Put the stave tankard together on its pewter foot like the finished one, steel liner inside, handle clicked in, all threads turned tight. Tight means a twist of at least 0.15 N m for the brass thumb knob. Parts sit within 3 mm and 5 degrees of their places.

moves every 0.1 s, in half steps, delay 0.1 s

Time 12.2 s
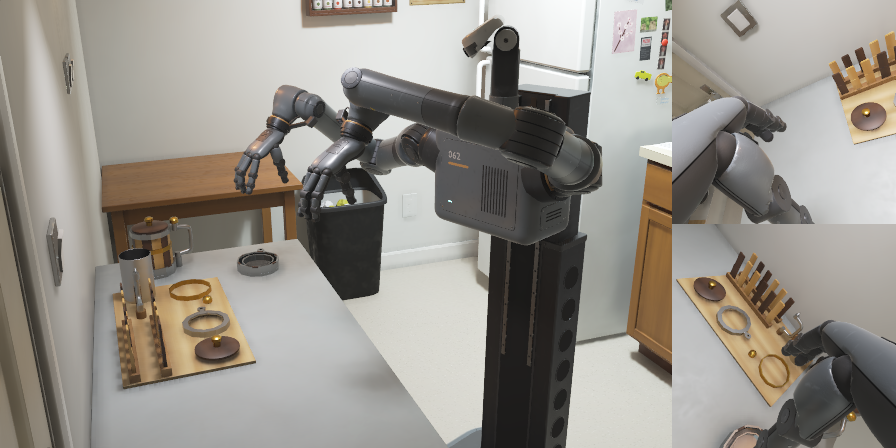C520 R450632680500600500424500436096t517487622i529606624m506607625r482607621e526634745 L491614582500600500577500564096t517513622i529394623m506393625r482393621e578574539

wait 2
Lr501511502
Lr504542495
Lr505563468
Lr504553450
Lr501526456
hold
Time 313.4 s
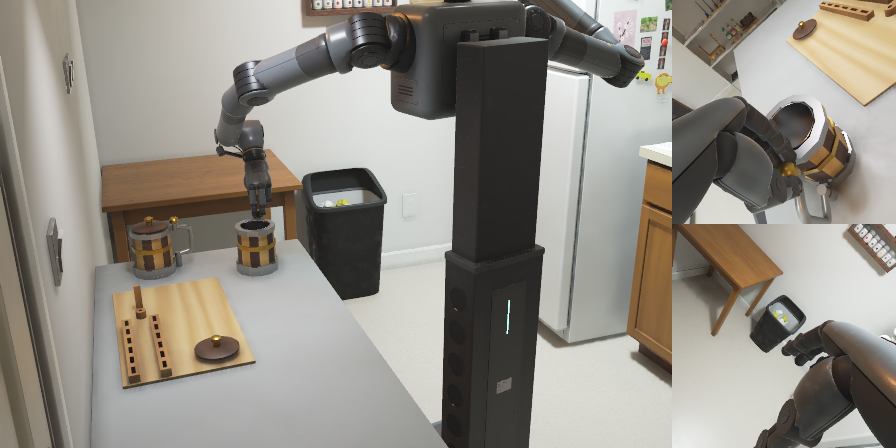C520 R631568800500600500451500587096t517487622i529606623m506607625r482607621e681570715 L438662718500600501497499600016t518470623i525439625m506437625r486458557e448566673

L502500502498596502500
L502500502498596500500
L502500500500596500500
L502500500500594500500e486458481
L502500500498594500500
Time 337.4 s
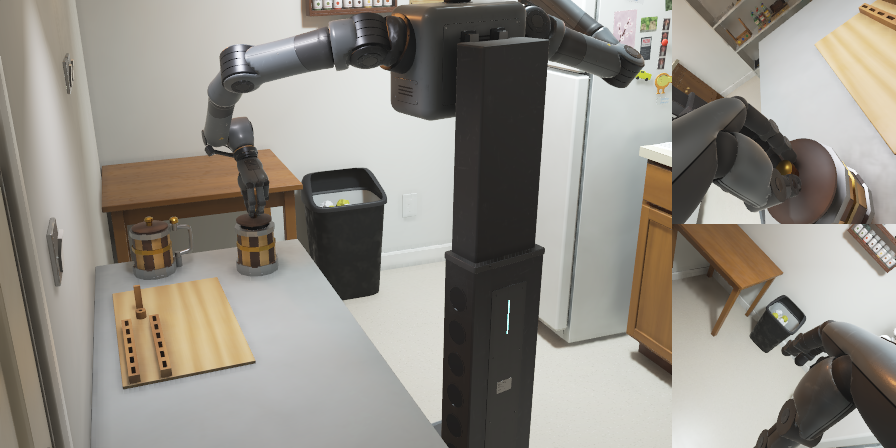C520 R631568800500600500451500587096t517487622i529606623m506607625r482607621e681571715 L438656701500600498452501588013t517468623i525440625m506437625r486458556e443558659

L500510502
L500510500
L500510500
L500506500
L500502500
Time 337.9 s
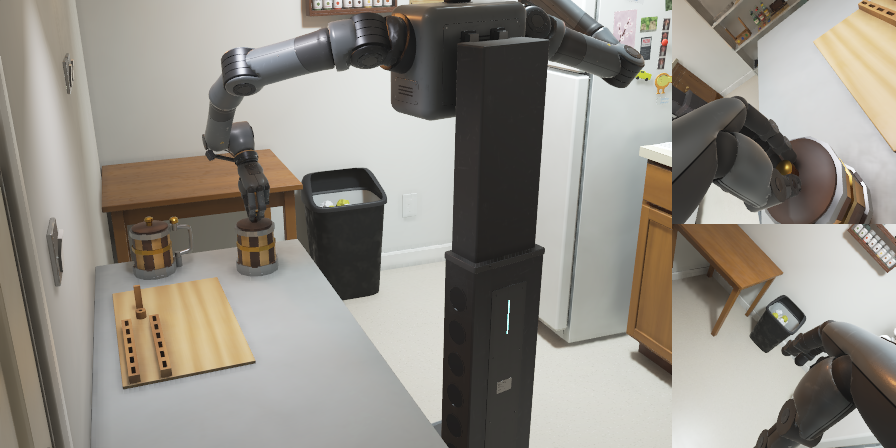C520 R631568800500600500451500587096t517487622i529606623m506607625r482607621e681571715 L438659701500600498452501588013t517468623i525440625m506437625r486458556e444560660

L500500500
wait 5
Lt501494499i500504499m500504499
Lt500499500i500501500m500501500
Lt500501500i500499500m500499500
Lt500501500i500498500m500498500
Lt500502500i500497500m500497500
Lt500502500i500497500m500497500
Lt500508500i501490500m500492500r500501504
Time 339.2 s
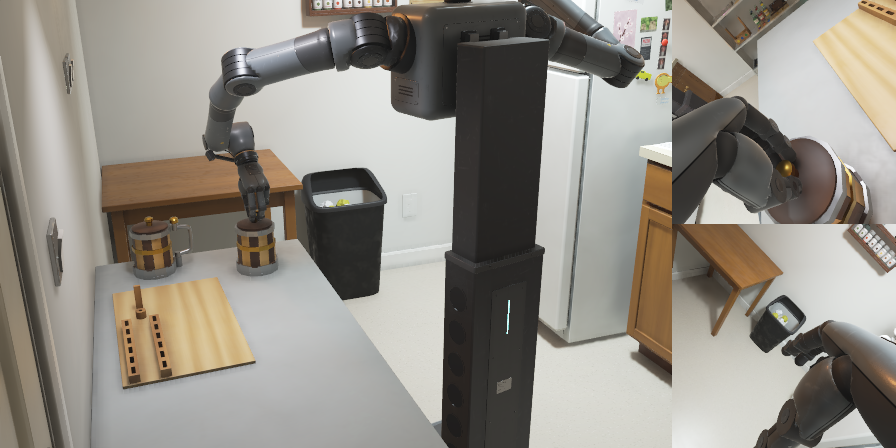C520 R631568800500600500451500587096t517487622i529606623m506607625r482607621e681571715 L438659701500600498452501588020t517471624i525436625m506434625r486458556e444560660

Lt500508500i501490500r500501505
Lr500501505
Lr500501506
Lr500501505
hold
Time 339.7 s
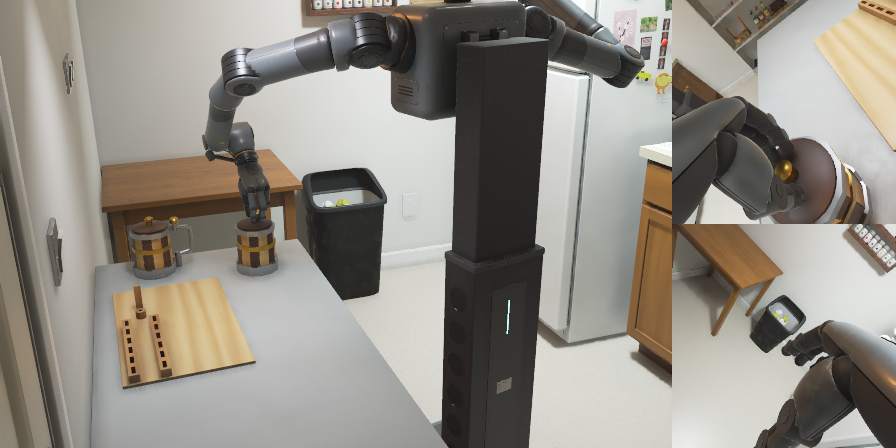C520 R631568800500600500451500587096t517487622i529606623m506607625r482607621e681571715 L438659701500600498452501588036t517479624i526427625m506427625r487460564e444560660

Lr500500502
hold
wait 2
L500488500
L500470500
L502450500
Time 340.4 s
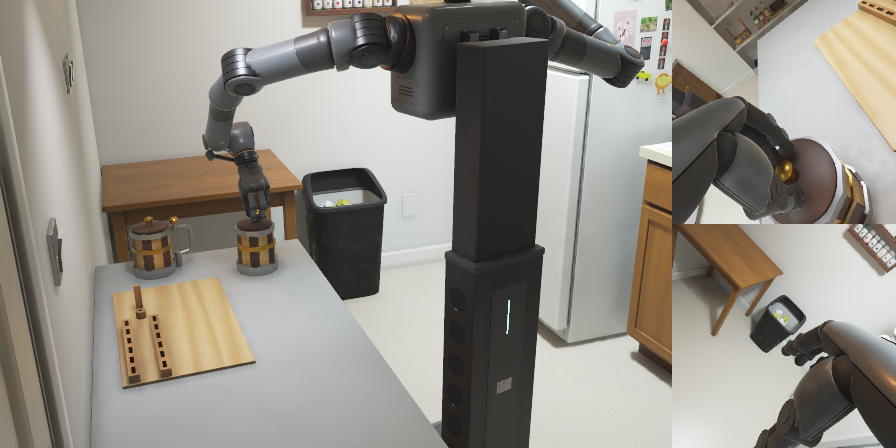C520 R631568800500600500451500587096t517487622i529606623m506607625r482607621e681571715 L438656701500600499452501588036t517479624i526426625m506427625r487460566e443558659

L508434497
L527434489
L554450482
L574466478
L582476475
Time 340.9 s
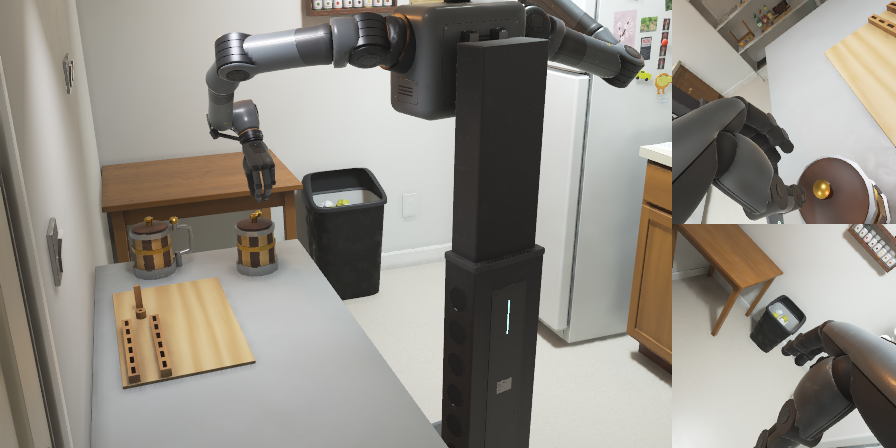C520 R631568800500600500451500587096t517487622i529606623m506607625r482607621e681571715 L446642698499600499453501588036t517479624i526426625m506427625r487460566e442548650

L582480475
L576482477500500498500
L564484481
L547488485
L527494491
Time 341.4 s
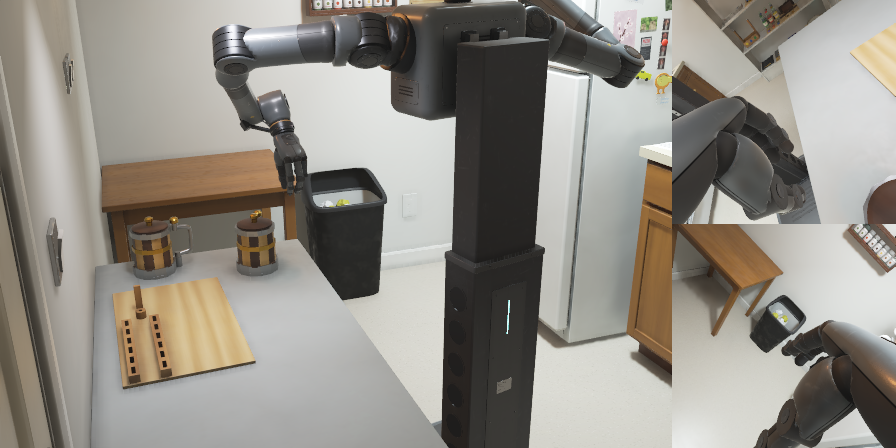C520 R631568800500600500451500587096t517487622i529606623m506607625r482607621e681571715 L466637692499600499453501588036t517479624i526426625m506427625r487460566e442545645

L512498497
hold
hold
hold
hold
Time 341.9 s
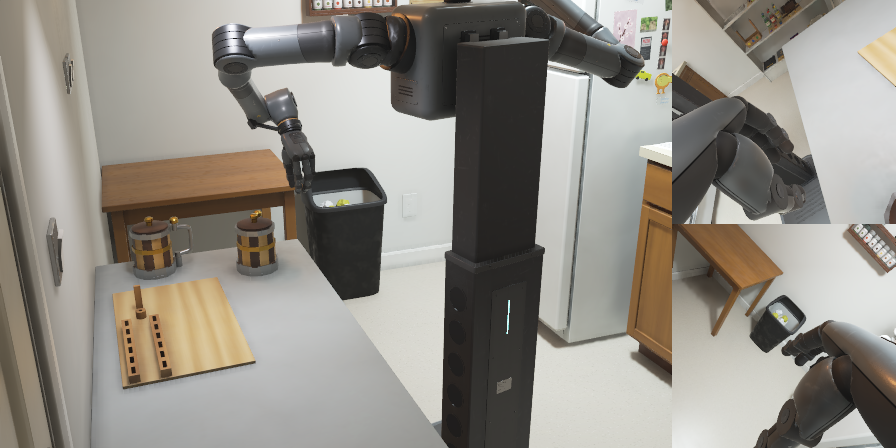C520 R631568800500600500451500587096t517487622i529606623m506607625r482607621e681571715 L469636691500600499453501588036t517479624i526426625m506427625r487460566e442545645

hold
hold
hold
hold
hold
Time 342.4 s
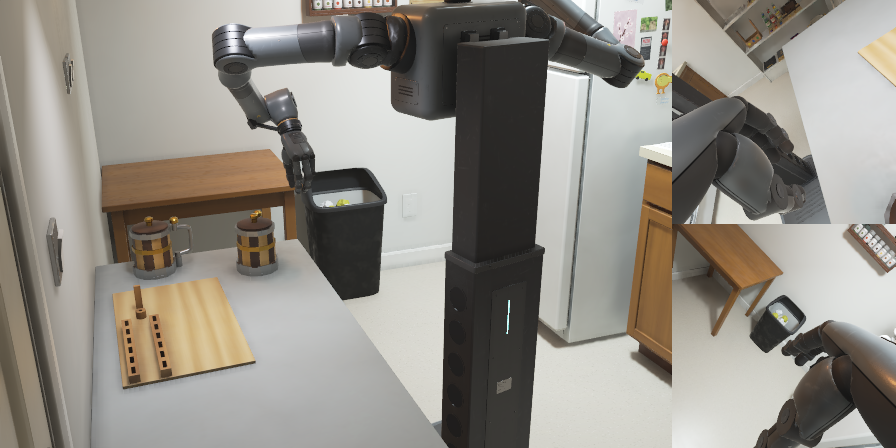C520 R631568800500600500451500587096t517487622i529606623m506607625r482607621e681571715 L469636691500600499453501588036t517479624i526426625m506427625r487460566e442545645

done
